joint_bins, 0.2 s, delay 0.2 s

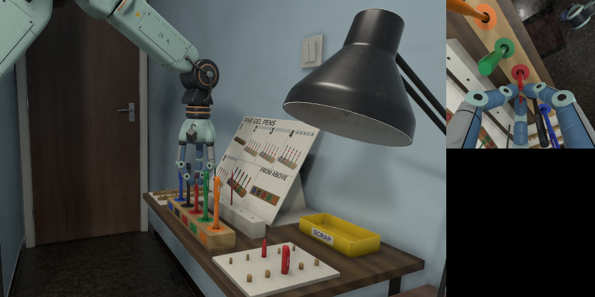R joints 2 17 95 1 57 -110, 479 -11 124, -1 1 -100, -31 95 1, 8, tips 0 -12 147, 11 6 147, -11 6 147. Torso joints 155. Base. Camera 31 -698 309, 60 79 -13, 79 -61 2

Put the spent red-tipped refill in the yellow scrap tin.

128 128 128 128 128 128 0 128 129 128 127 127 128 129 128 128 128 128 128 128
